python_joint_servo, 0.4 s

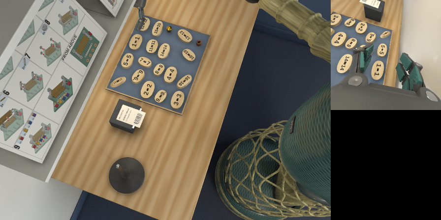R joints 65 43 120 59 112 80 -79, 932 -339 183, 6 70 -71, 100 -7 1, 71. Torso joints 713. Base. Camera 527 401 1369, 10 -31 -95, -95 -30 0
arm.servo_j([1.137, 0.759, 2.101, 1.034, 1.956, 1.399, -1.372])
arm.gripper.move(0.071)
torso.move(0.713)
base.move(0.000, 0.000, 0.000)

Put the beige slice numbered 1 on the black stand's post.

arm.servo_j([1.123, 0.748, 2.095, 1.011, 1.958, 1.394, -1.404])
